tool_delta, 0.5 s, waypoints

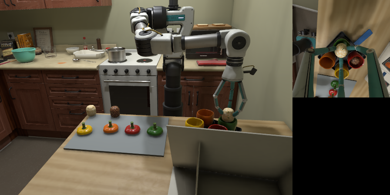R 329 430 797, 1 100 1, -44 1 -90, 40, tips 0 -25 198, 23 14 199, -23 13 199. Base. Camera 544, -2 40 91, 100 4 0

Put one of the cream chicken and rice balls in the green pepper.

R499500531500500500487t500499500i501500500m499500500 B500500500
